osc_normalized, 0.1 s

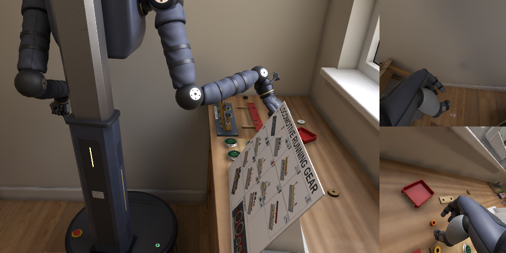R 100 -655 814, 0 -1 -100, -59 -81 0, 20, tips 15 22 124, 15 72 126, 7 43 74, -10 40 66, -21 39 59. L 204 317 706, 0 0 -100, -70 -72 0, 10, tips 15 -29 124, 15 -64 126, 6 -44 74, -10 -40 66, -22 -39 59. Base. Camera -1017 -492 1418, 86 14 -49, 17 -99 1

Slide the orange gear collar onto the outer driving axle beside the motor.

[0.003, -0.012, -0.027, 0.000, 0.000, 0.000, 0.62, 0.002, 0.009, 0.000, 0.008, -0.016, -0.006, 0.000, 0.000, 0.000, 0.000, 0.000, 0.000, 0.000, 0.000, 0.000, 0.000, 0.000, 0.000, 0.000, 0.000, 0.000, 0.79, 0.000, 0.000, 0.000, 0.000, 0.000, 0.000, 0.000, 0.000, 0.000, 0.000, 0.000, 0.000, 0.000, 0.000, 0.000, 0.000, 0.000, 0.000]
